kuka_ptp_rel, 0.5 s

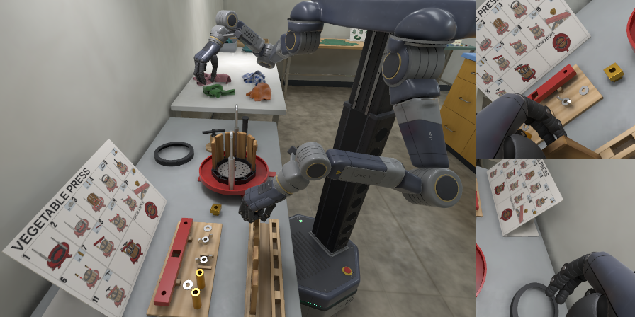R joints 94 69 -62 112 82 -86 -4, 397 -379 361, 0 0 -100, 97 26 0, 27, tips 15 26 125, 24 68 126, 6 68 125, -10 41 66, -21 39 60. L joints 69 37 -87 101 42 -63 -7, 476 177 139, 0 -1 -100, -86 52 0, 18, tips 15 -30 124, 24 -64 125, 7 -63 125, -10 -40 66, -21 -39 59. Torso joints 637. Base. Camera 755 598 666, -38 -74 -55, -89 45 1

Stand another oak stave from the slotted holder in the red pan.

R: GRIP(27.4)
L: PTP_REL {A1 -0.14, A2 -0.26, A3 -0.14, A4 -0.64, A5 -0.19, A6 0.55, A7 -0.26}
L: GRIP(4.6)
L: SET_thumb({thumb_x 0.2, thumb_y -4.7, thumb_z 0.0})
L: SET_index({index_x 0.1, index_y 6.7, index_z 0.1})
L: SET_middle({middle_x 0.0, middle_y 7.2, middle_z 0.2})
